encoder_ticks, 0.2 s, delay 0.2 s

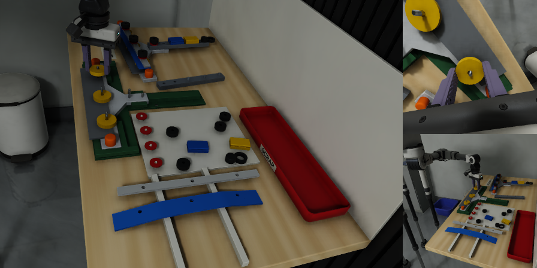R joints -101 83 93 124 97 91 90, 553 244 46, 0 -1 -100, -92 40 -1, 40. Torso joints 637. Base. Camera 512 -601 536, 31 71 -64, 95 -29 15
900,2991,3108,3460,3152,3081,3075,40,637,0,0,2048

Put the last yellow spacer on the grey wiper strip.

899,2987,3122,3458,3164,3072,3076,35,637,0,0,2048
